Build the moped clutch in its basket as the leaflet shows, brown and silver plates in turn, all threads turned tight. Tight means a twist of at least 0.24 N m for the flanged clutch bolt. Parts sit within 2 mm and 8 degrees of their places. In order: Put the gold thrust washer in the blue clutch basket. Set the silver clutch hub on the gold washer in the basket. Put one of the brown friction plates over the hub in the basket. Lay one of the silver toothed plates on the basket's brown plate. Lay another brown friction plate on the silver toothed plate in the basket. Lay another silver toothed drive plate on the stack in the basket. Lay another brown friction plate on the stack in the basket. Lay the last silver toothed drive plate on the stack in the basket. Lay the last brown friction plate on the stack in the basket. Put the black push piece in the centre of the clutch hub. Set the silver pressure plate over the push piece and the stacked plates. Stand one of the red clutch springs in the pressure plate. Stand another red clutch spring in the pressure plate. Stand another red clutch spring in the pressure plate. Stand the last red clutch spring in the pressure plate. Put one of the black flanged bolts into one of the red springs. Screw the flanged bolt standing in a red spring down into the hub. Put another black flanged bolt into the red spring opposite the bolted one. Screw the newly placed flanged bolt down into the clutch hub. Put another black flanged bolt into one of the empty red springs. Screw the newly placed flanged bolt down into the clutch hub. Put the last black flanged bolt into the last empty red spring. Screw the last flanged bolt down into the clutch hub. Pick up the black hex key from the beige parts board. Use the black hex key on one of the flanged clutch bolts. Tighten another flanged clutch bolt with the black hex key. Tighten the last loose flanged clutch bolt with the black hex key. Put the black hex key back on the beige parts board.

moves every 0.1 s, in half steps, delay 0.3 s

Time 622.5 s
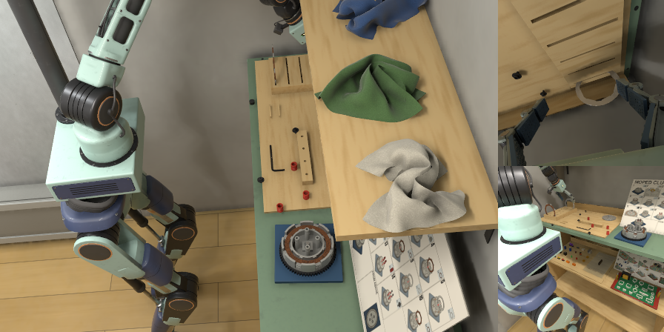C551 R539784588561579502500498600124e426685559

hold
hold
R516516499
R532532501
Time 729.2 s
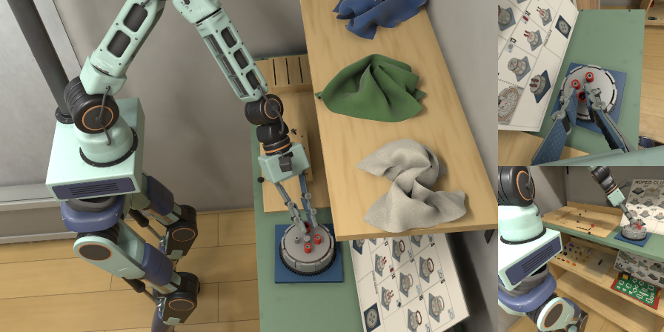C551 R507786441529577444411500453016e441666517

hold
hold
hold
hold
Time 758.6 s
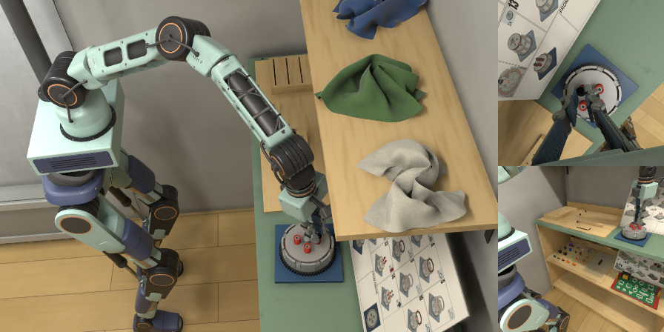C551 R512786433517599500457508410015e446693498

R500502500480382498500
R499500498480382498500
R500500500480382498500
R500500500480382498500
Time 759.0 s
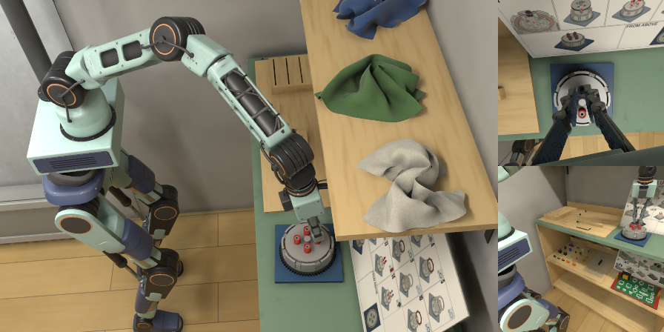C551 R512786433517599500543493410015e444691495

R500500500480382498500
R500498500482382497500
R500500500480382498500
R500500500480384498500e490492485
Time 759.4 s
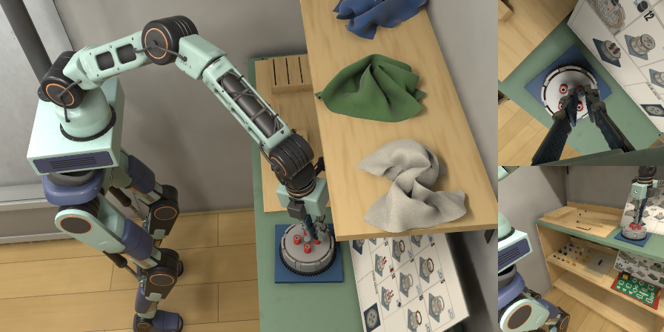C551 R512785433517599500596483478015e441688491

R501500502480384498500
R500500500480382498500
R499500498480382498500
R499500498480382498500
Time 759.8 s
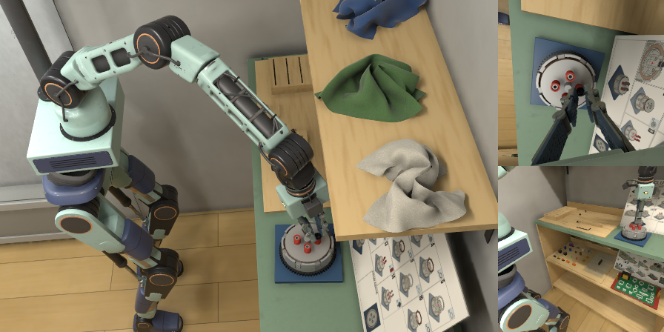C551 R512785433517599500577487562015e438686487

R500500500480384498500
R500500500480382498500
R500500500480382498500
R500500500480382498500
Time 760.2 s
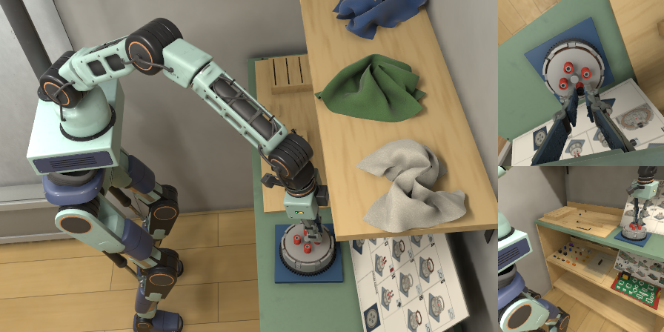C551 R512786433517598500500500600015e434684482

R501500502480382498500
R500500500480382498500
R500502500480384498500
R500500500480384498500
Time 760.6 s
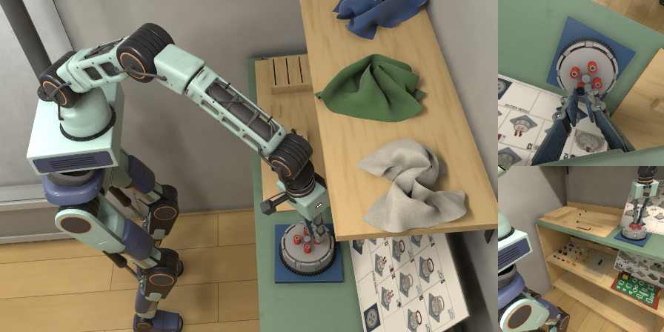C551 R512785433517598500423513562015e431684476

R500500500480384498500e488504481
R500500500480384498500
R500500500482390497500
R499500498490432499500
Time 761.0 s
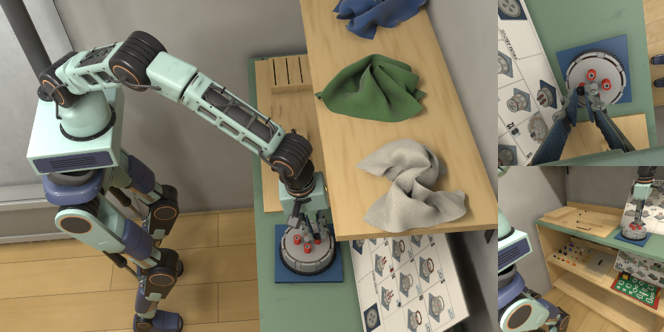C551 R512786433517599500404517478015e428685471

hold
R501500502500496500500
hold
hold
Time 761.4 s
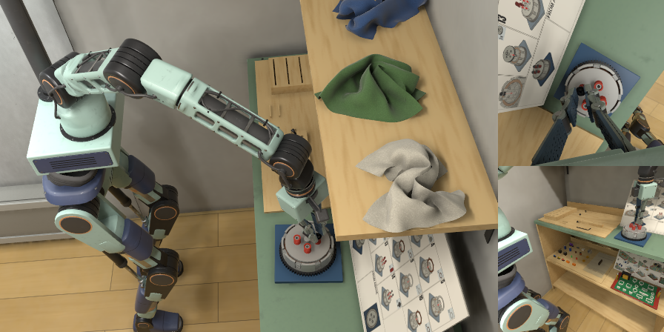C551 R512786433517599501428513431015e426686468

R500502500500502500500
R500502500500502500485
hold
hold
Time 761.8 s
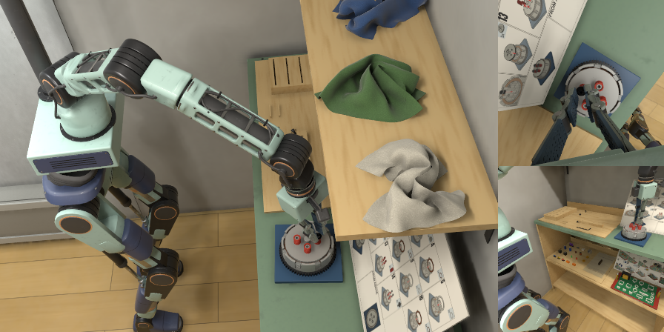C551 R512786433517599501428513431015e426686468

hold
hold
hold
R500502500502508499500
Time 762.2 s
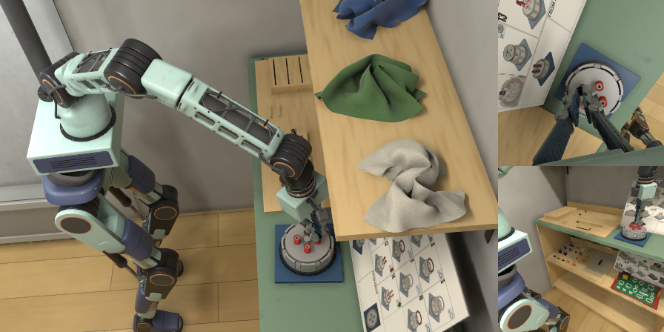C551 R512786433517599500428513432008e426686468

R500502500507550500500
R500502500515594502500
R499502503520612502500
R498502501522616501500
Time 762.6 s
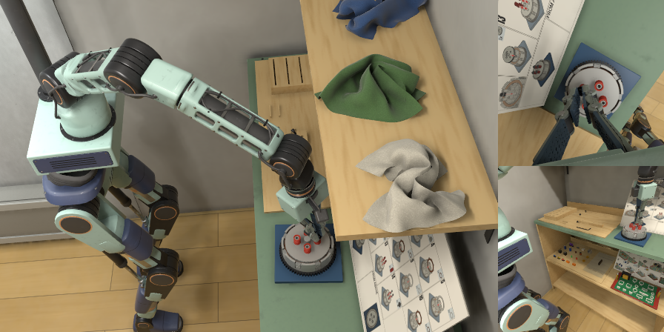C551 R512786433517598500418514444008e427685469

R500502500522618501500
R500502500521618503500
R498504501521618503500
R498504501520618502500
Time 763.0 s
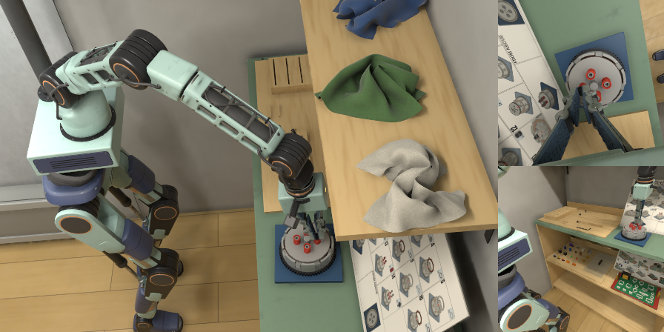C551 R512786433518598500405517528008e429684474

R498502501520618502500
R498504501521616503500
R498504501523618502500
R497502502523618502500e518506529
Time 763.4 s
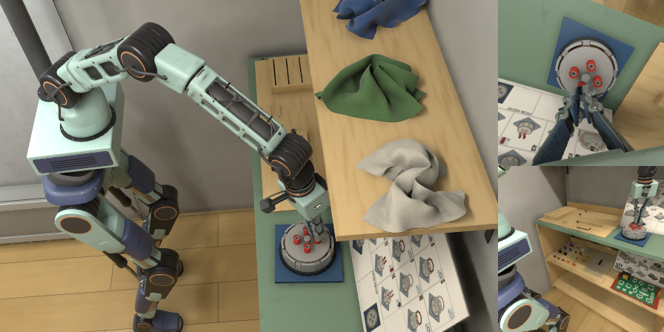C551 R512786433518598500462507592008e433684479

R497502502521616503500
R497502502521618503500
R497502502521618503500
R498502504523618502500
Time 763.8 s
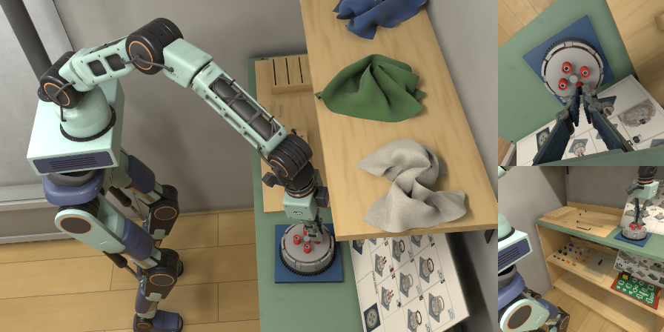C551 R512786433518598500548491587008e436685485

R498502504523618502500
R499502503522618501500
R499504503522618501500
R499502503522618501500
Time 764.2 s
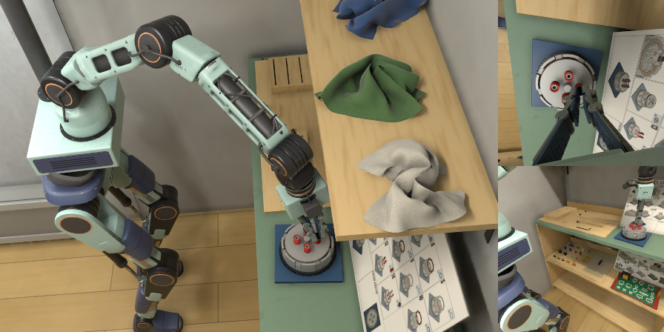C551 R512786433517598500597483517008e440687490

R499502503523616502500
R499502503521618503500
R499502503521616503500
R499502503520618502500
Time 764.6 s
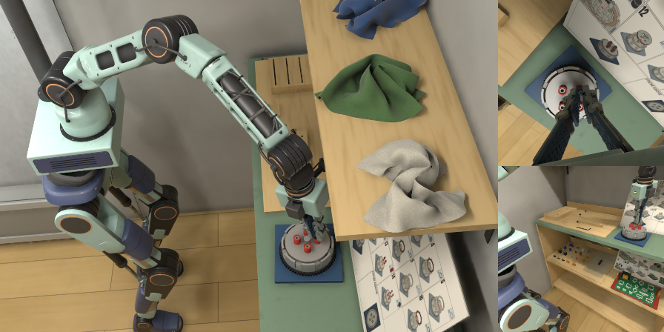C551 R512786433518598500573487433008e442689494

R500502500520618502500
R500502500523618502500e514520519
R500502500523618502500
R500502500520610502500
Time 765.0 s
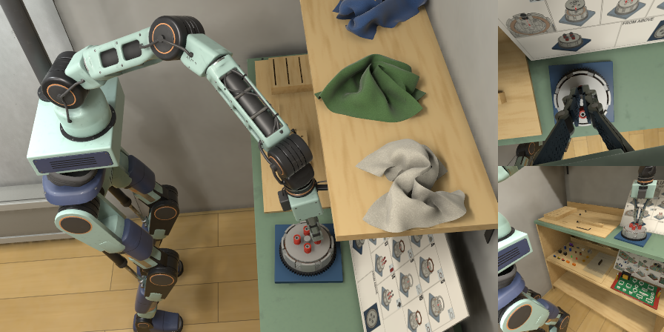C551 R512786433518598500495500400008e445692498

R500502500511568503500
R500502500506524501500
hold
R500502500500500500500
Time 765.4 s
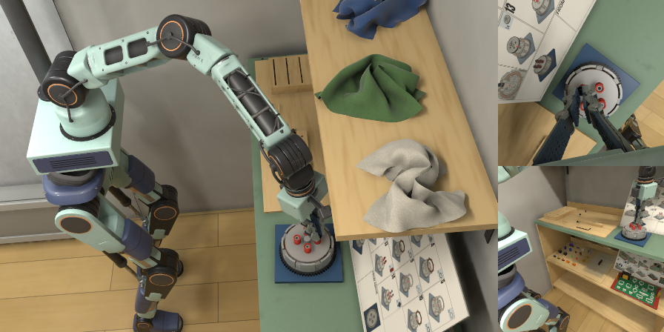C551 R512786433517598500429513430007e447695501

hold
R500502500500500500510
R500502500500500500508
hold
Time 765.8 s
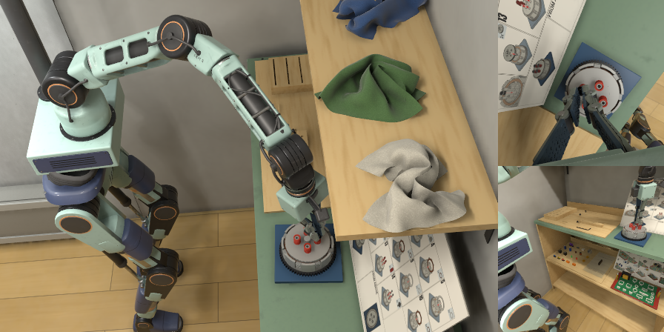C551 R512786433517598500428513432007e447695500

hold
R499500498497490499500
R499498498492450498500
R500496500485408498500
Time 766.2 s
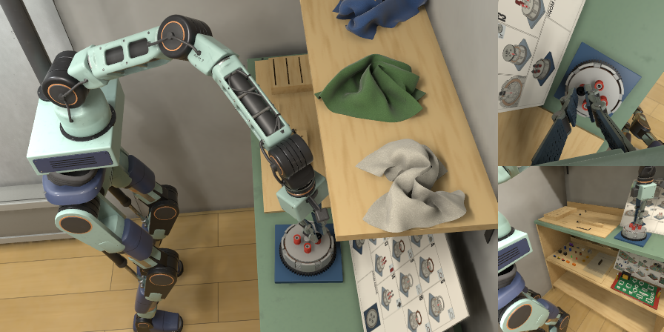C551 R512786434517599500428513432015e447695501

R502496499480388498500
R500500500478382499500
R500500500480380498500
R500500500480382498500e490492485
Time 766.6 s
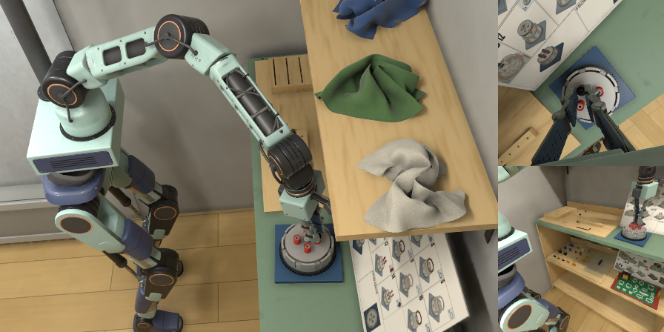C551 R512785433518598500477504403016e446692498

R499500498480384498500
R500500500480384498500
R500498500480382498500
R500500500480382498500
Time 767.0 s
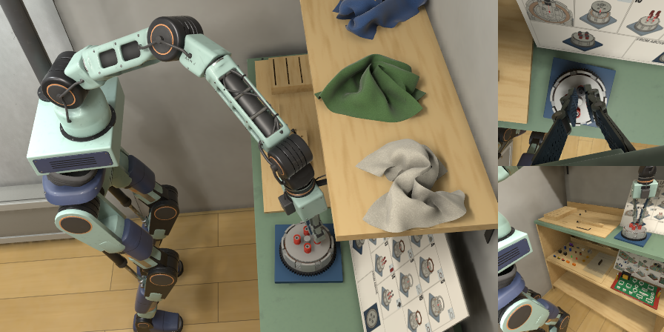C551 R512786433517598500561489421015e443690495

R500500500480382498500
R500500500480382498500
R500500500480382498500
R500500500480384498500
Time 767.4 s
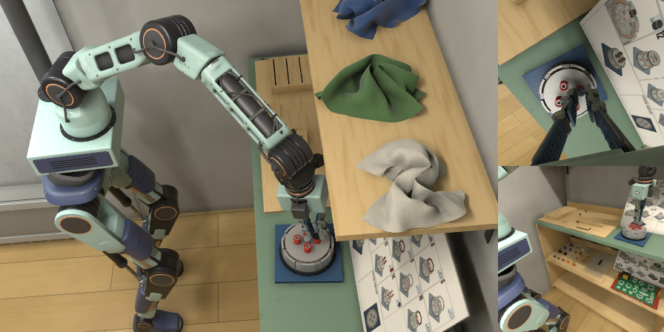C551 R512786433517598500598483499015e440687490

R500500500480384498500
R500500500480382498500
R500500500480382498500
R500500500480382498500e489494483
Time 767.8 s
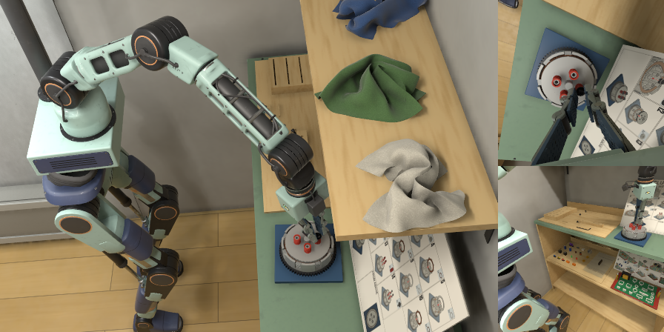C551 R512786433517599500562489577016e437685485

R500500500480380498500
R500500500480380498500
R499500498480382498500
R500500500480384498500
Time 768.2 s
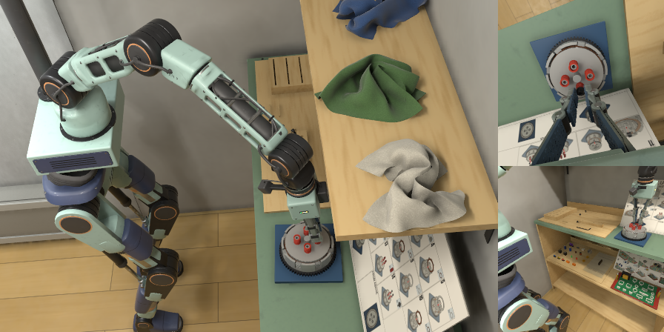C551 R512786433517599500479503598015e434684481

R500500500479382497500
R500500500480384498500
R500500500480382498500
R501502502480384498500
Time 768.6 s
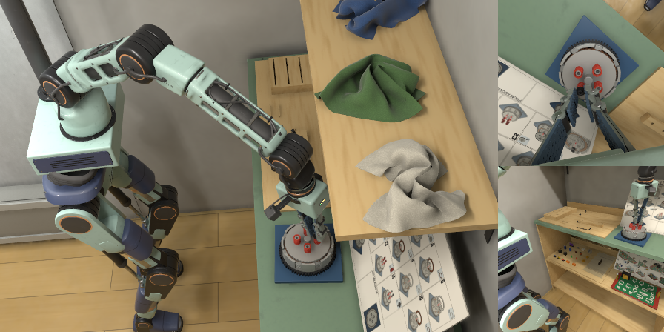C551 R512786433517598500412515544015e430684476

R500500500480384498500
R500500500482390497500
R499500498489432497500
R500500500496476500500
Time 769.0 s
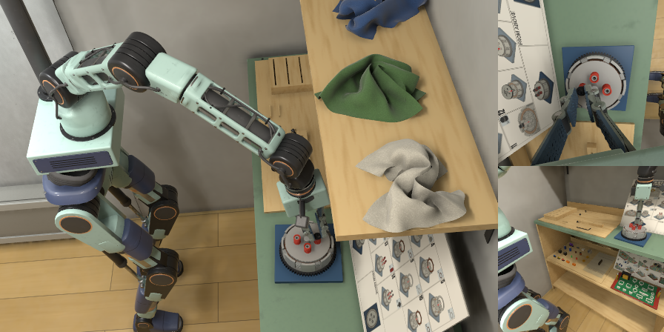C551 R512786433517599500411515457015e427685470

hold
hold
R499502498502502499500
R500504500502502499484
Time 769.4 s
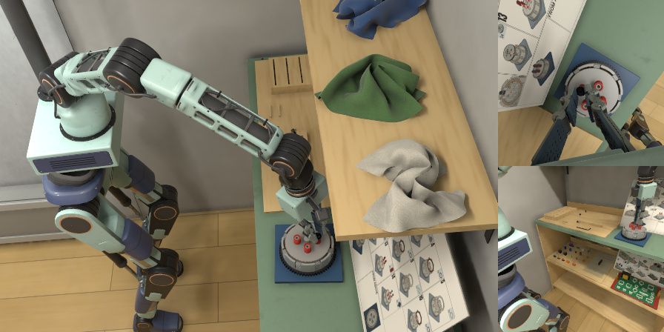C551 R512786433517599500428512431016e426685468

hold
hold
hold
hold
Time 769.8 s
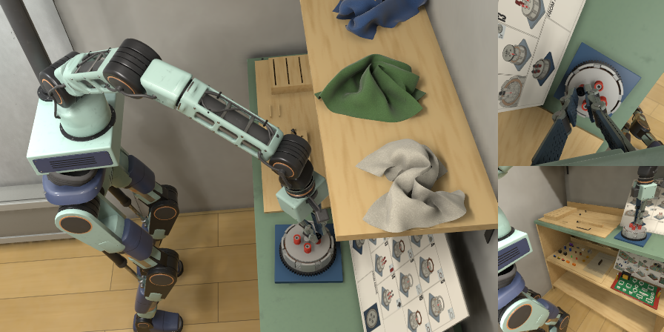C551 R512786433517598500428513432009e426686468

hold
R500500500502508499500
R500500500510548501500
R500502500517592501500
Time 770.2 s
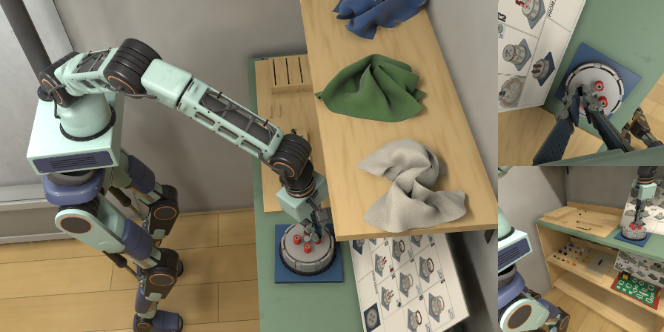C551 R512786433517598500428513432008e426686468

R501502502520612502500
R501502502520618502500
R500502500521618503500
R500502500521618503500e518502529
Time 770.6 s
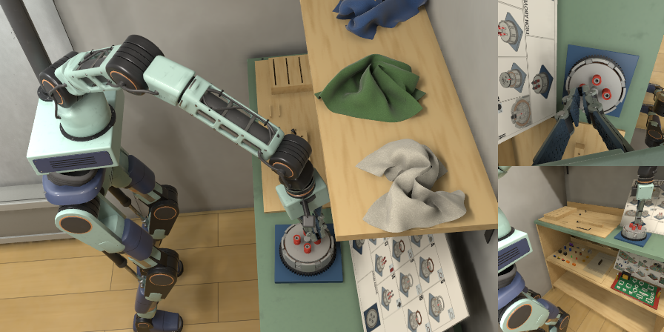C551 R512786433518598500403517483008e428685471

R500502500520616502500
R498502501520618502500
R498502501520618502500
R498502501520618502500
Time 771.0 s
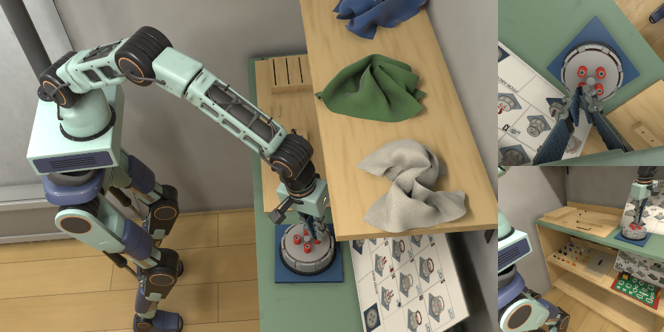C551 R512786433517598500427513567008e432685477

R498502501521616503500
R498502501523616502500
R498502501523618502500
R498502501521616503500
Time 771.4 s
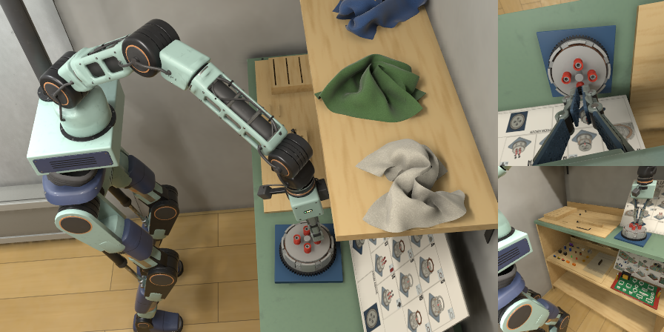C551 R512786433518598500506499600008e435685482

R498502501523618502500
R499502503522618501500
R499502503520616502500e517512527
R499502503523618502500
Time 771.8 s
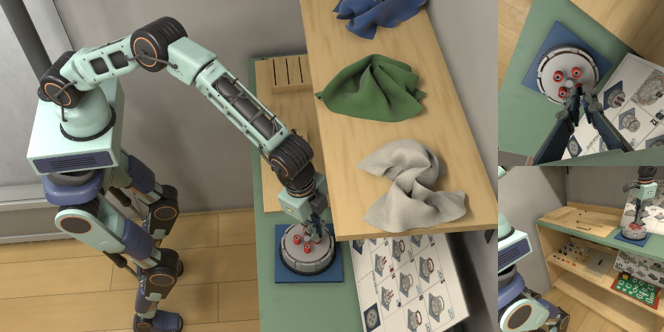C551 R512786433518598500581486557008e438686487

R499502503523618502500
R499502503522616501500
R499502503520618502500
R499502503521620503500
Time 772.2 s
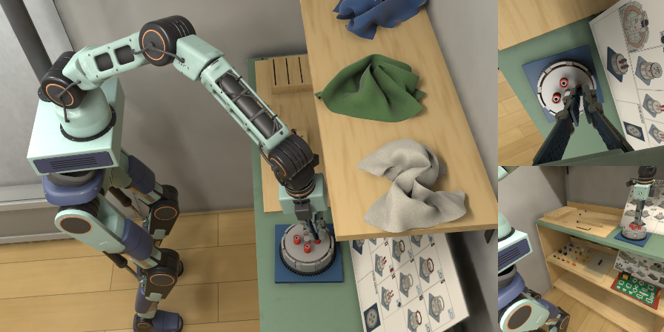C551 R512786433517598500595483472008e441688492

R501502502523616502500
R501502502522616501500
R501502502520616502500
R501502502521618503500e516520521
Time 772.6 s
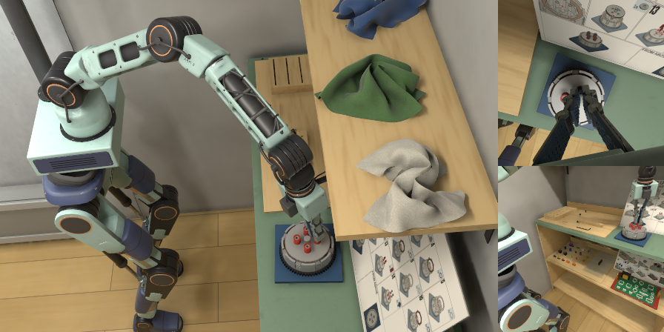C551 R512786433518598500537494407008e444691495

R501502502521618503500
R501502502520608502500
R500502500513568501500
hold
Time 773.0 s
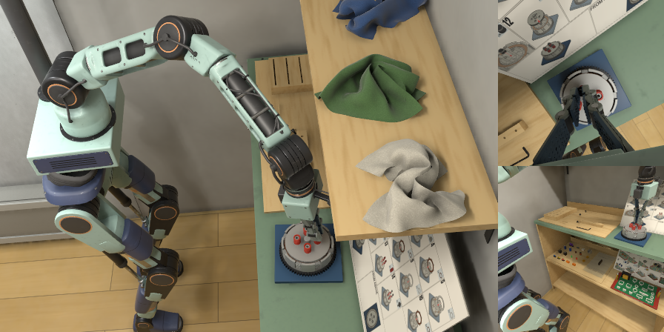C551 R512786433517598500452508413008e447694500

R500502500502504499500
hold
hold
R500502500500500500510
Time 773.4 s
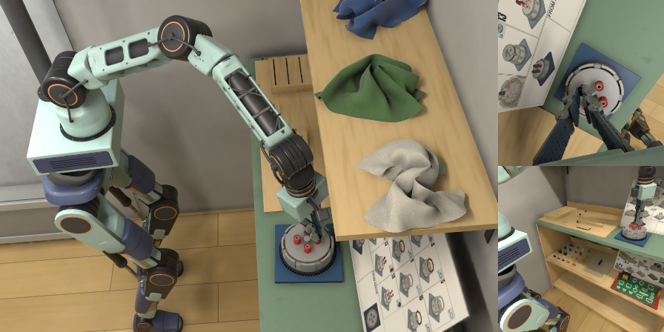C551 R512786433518598500428513432007e447695501

R500502500500500500507
hold
hold
R499500498500492500500
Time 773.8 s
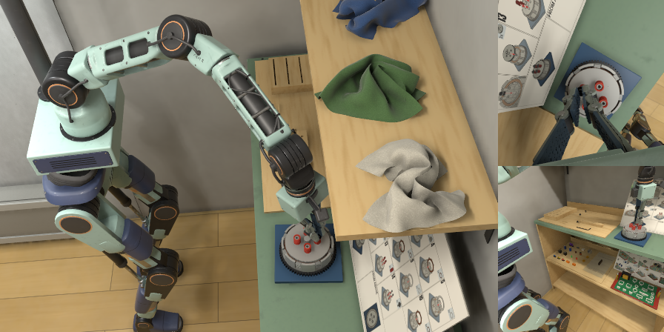C551 R512786434518598500428513432014e447695501

R499498498493450500500
R499496498485406498500
R500496500480388498500
R499498498477382498500
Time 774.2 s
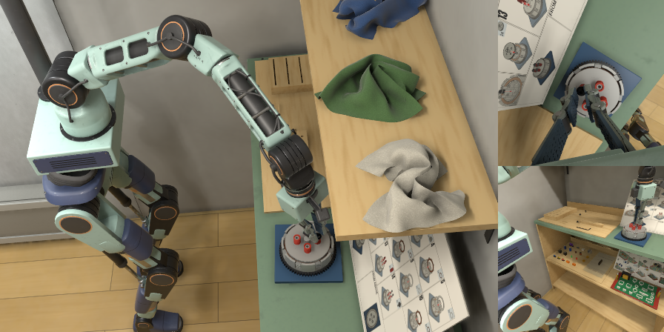C551 R512786433517598501440511421015e447695500

R502500499479382497500e491488489
R500500500480382498500
R500500500480382498500
R500500500480382498500
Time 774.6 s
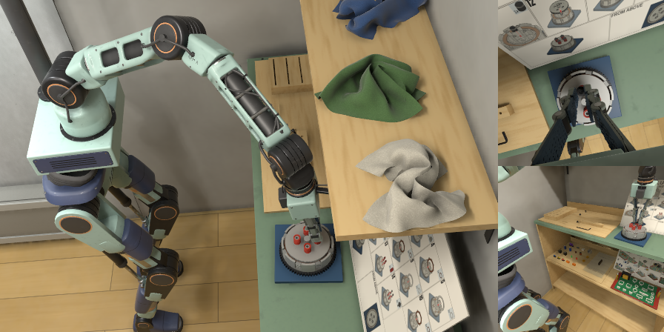C551 R512786433518598500521496402015e444691497

R500500500480382498500
R501500502480382498500
R500498500479382497500
R499500498480384498500
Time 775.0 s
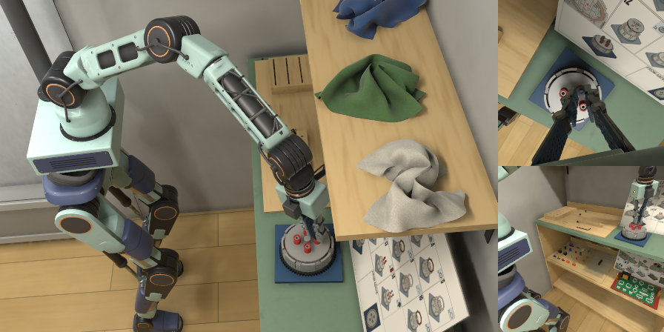C551 R512786433517598501588485456015e442689493

R500500500480382498500
R500500500480382498500
R500500500480384498500
R501500502480384498500
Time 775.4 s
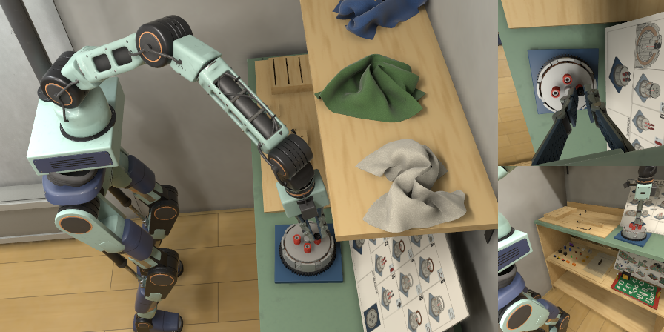C551 R512786433517598501589484543015e438686488

R500500500480382498500e489496483
R500500500480384498500
R500500500480384498500
R500500500479382497500
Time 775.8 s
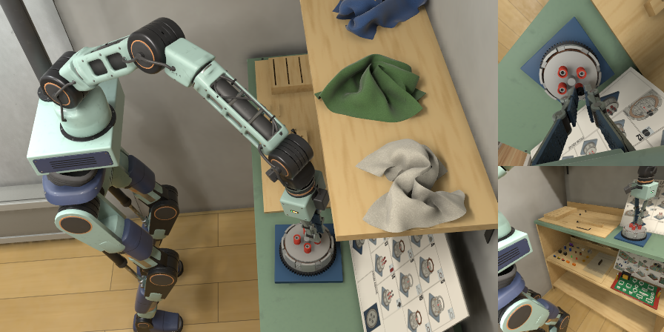C551 R512786433517599500522496597015e436685483

R500500500480382498500
R501500502480382498500
R500502500480382498500
R500500500480382498500
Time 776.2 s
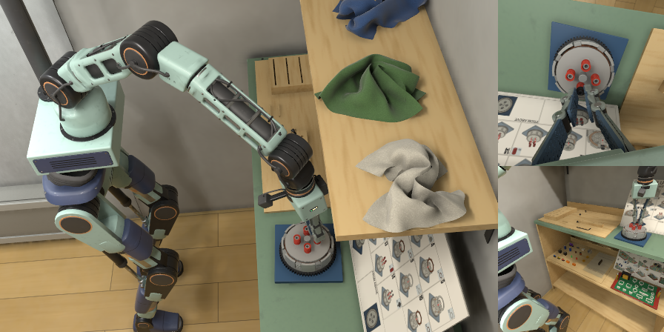C551 R512786433517598500440511579015e432684479

R500500500480382498500
R500500500480382498500
R500500500480382498500
R500500500482392497500
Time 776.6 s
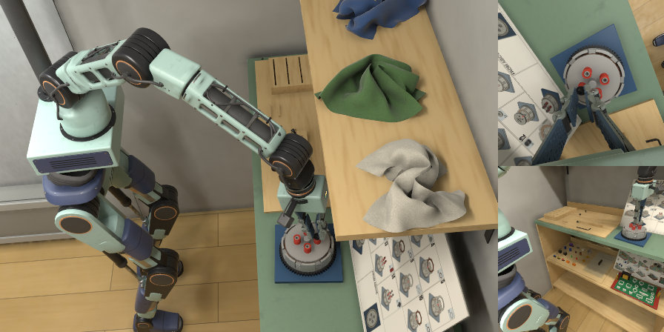C551 R512786433517599500401517501015e429685473

R500500500489432497500
hold
hold
hold
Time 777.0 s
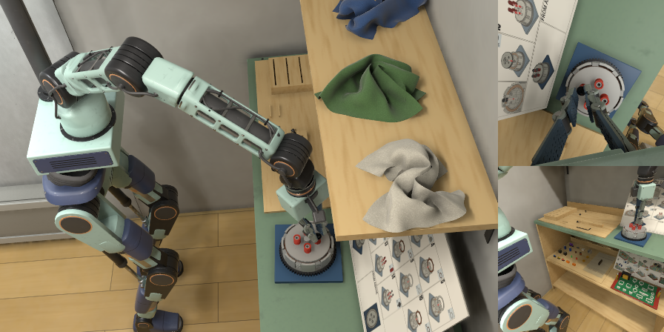C551 R512786433517598500427513433015e426685468

R500502500500500500500
R500504500500500500485
hold
hold
hold
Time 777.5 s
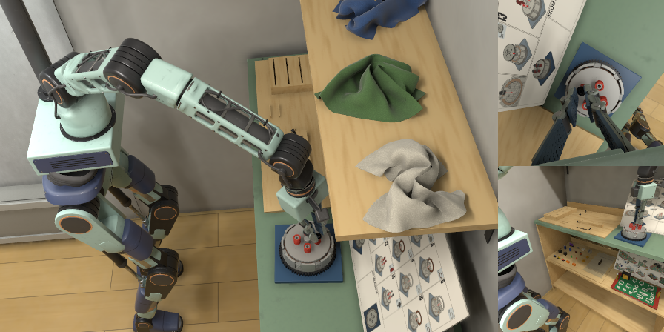C551 R512786433517598500428513432015e426686468

hold
hold
R500500500502508499500
R500500500507546500500
